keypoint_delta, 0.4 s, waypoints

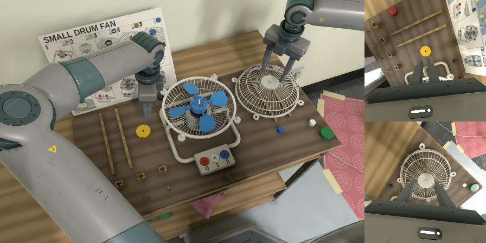R 306 723 630, 0 100 0, 75 0 -66, 64. L -131 714 464, -13 99 -5, -10 4 99, 16. Base. Camera 849, -2 86 51, 100 2 0

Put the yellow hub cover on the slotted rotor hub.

R501500500 L455575490534501512526503512 B500500500
